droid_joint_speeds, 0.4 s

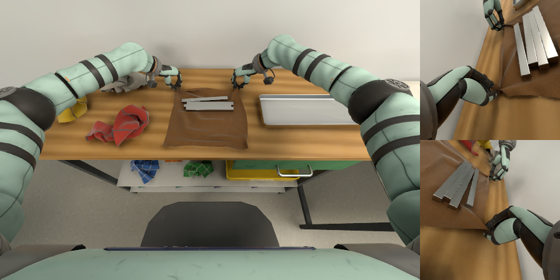R joints 74 39 -68 56 123 -59 -32, 627 -118 866, 1 2 -100, 39 92 2, 0, tips 13 38 102, 18 48 105, 3 45 103. L joints 70 44 -66 67 105 -51 -8, 627 139 867, 1 -2 -100, -63 78 -3, 0, tips 13 -37 102, 19 -47 105, 4 -45 103. Torso joints 248. Base. Head 0 55. Camera 127 0 1354, 47 0 -88, 0 -100 0

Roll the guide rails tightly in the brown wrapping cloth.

[0.00, -0.03, 0.03, -0.08, 0.02, -0.02, -0.06, 1.00, 0.000, 0.000, 0.000, 0.000, 0.000, 0.000, 0.000, 0.000, 0.000, 0.01, -0.02, 0.01, -0.05, 0.03, -0.02, -0.04, 1.00, 0.000, 0.000, 0.000, 0.000, 0.000, 0.000, 0.000, 0.000, 0.000, 0.000, 0.000, 0.000, 0.000, 0.00, 0.00]
